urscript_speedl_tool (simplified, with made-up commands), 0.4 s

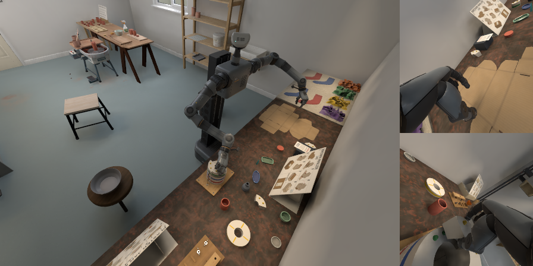R 160 956 574, -32 91 -26, -13 -31 -94, 21, tips 16 21 123, 26 71 125, 6 45 64, -14 43 56. L 1012 952 1334, 0 100 -5, -30 5 95, 31, tips 16 -14 123, 26 -78 125, 6 -44 75, -13 -40 66. Base. Camera 1859, 3 72 69, 100 -4 0

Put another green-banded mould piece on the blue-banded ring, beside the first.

right: speedl(in_tool([0.004, -0.015, 0.035, 0.00, 0.00, 0.00]), a=5)
right: rq_move(241)
right: set_thumb([0.000, 0.000, 0.000])
right: set_index([0.000, 0.000, 0.000])
right: set_middle([0.000, 0.000, 0.000])
right: set_ring([0.000, 0.000, 0.000])
left: speedl(in_tool([0.000, 0.000, 0.000, 0.00, 0.00, 0.00]), a=5)
left: rq_move(173)
left: set_thumb([0.000, 0.000, 0.000])
left: set_index([0.000, 0.000, 0.000])
left: set_middle([0.000, 0.000, 0.000])
left: set_ring([0.000, 0.000, 0.000])
set_base([0.000, 0.000, 0.000])
